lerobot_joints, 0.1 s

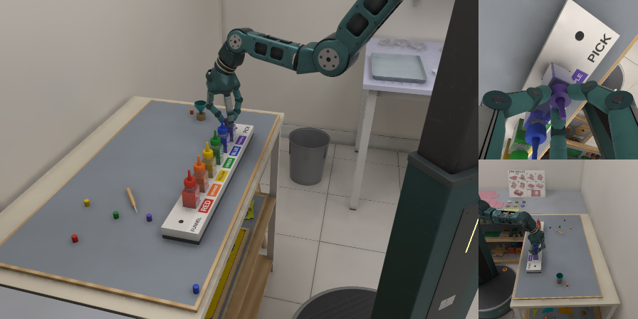R joints -31 24 71 11 -63 161, 480 261 113, -8 -9 -99, -66 -75 12, 21, tips 0 -18 151, 18 10 152, -16 9 151. Torso joints 824. Base. Camera -580 732 706, 76 -36 -54, -43 -90 -1
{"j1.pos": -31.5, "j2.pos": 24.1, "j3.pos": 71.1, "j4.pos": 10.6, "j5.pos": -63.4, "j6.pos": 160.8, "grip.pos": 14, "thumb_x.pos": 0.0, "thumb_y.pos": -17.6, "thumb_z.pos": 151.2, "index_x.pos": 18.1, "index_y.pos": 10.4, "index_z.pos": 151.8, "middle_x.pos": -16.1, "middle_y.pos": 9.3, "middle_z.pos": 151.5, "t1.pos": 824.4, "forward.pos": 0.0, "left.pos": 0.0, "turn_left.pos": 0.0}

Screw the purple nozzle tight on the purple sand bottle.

{"j1.pos": -31.7, "j2.pos": 23.6, "j3.pos": 71.8, "j4.pos": 7.3, "j5.pos": -62.7, "j6.pos": 167.0, "grip.pos": 4, "thumb_x.pos": 0.0, "thumb_y.pos": 1.1, "thumb_z.pos": 141.3, "index_x.pos": -8.4, "index_y.pos": -6.0, "index_z.pos": 134.3, "middle_x.pos": 7.5, "middle_y.pos": -4.3, "middle_z.pos": 135.9, "t1.pos": 824.5, "forward.pos": 0.0, "left.pos": 0.0, "turn_left.pos": 0.0}
